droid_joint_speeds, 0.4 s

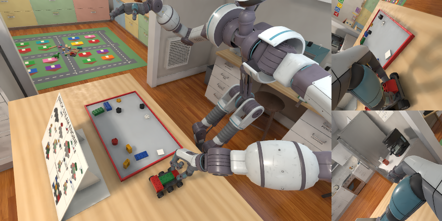R joints 17 59 32 127 -108 51 -91, 628 -412 457, 53 81 -25, 82 -57 -9, 119, tips 21 -14 152, 30 130 154, 6 130 155. L joints 120 90 -126 120 102 -27 -69, 532 402 58, 35 7 -93, -26 97 -2, 13, tips 22 -35 152, 23 -80 154, 9 -56 79. Torso joints 487. Base. Camera 766 741 783, -29 -68 -67, -95 30 10

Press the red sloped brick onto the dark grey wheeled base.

[0.01, 0.01, -0.01, 0.00, 0.00, 0.00, 0.00, 0.00, 0.000, 0.000, 0.000, 0.000, 0.000, 0.000, 0.000, 0.000, 0.000, -0.04, -0.03, -0.02, -0.04, 0.10, 0.06, -0.10, 1.00, 0.000, -0.003, 0.000, 0.000, 0.003, -0.003, 0.000, 0.000, 0.000, 0.000, 0.000, 0.000, 0.000]
